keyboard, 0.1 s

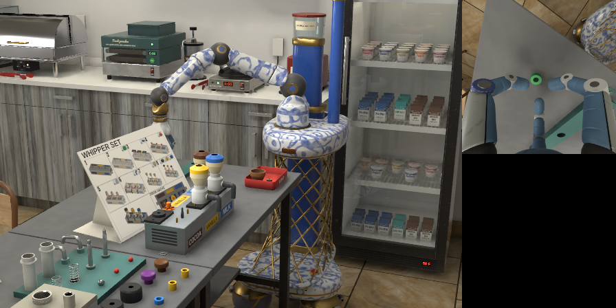R -292 786 2625, -1 100 0, 93 1 -37, 34, tips 0 -25 133, 22 12 132, -22 13 133. Base. Camera 818, 0 28 96, 100 0 0

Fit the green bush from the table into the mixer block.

> a1 f2
